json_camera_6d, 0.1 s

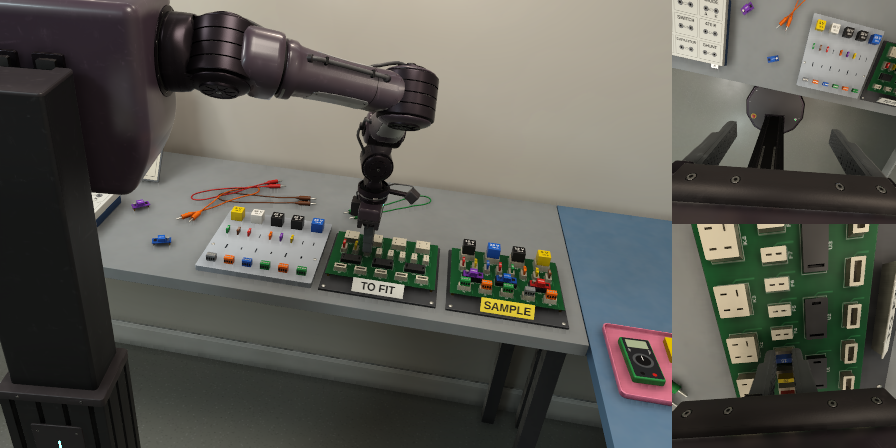R 74 46 1457, -6 85 52, -18 51 -84, 18. L -332 -266 1177, -6 85 52, 100 8 -1, 110. Base. Camera 824, 6 -85 -52
{"right": {"position": [0.074, 0.046, 1.457], "rotation": [0.981, 0.145, -0.126, -0.183, 0.506, -0.843], "gripper": 0.018}, "left": {"position": [-0.332, -0.266, 1.177], "rotation": [0.053, -0.519, 0.853, 0.997, 0.081, -0.012], "gripper": 0.110}, "base": [0.000, 0.000, 0.000]}

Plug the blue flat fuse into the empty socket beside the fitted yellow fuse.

{"right": {"position": [0.073, 0.045, 1.457], "rotation": [0.981, 0.147, -0.125, -0.184, 0.506, -0.843], "gripper": 0.029}, "left": {"position": [-0.332, -0.266, 1.177], "rotation": [0.052, -0.519, 0.853, 0.997, 0.080, -0.013], "gripper": 0.110}, "base": [0.000, 0.000, 0.000]}
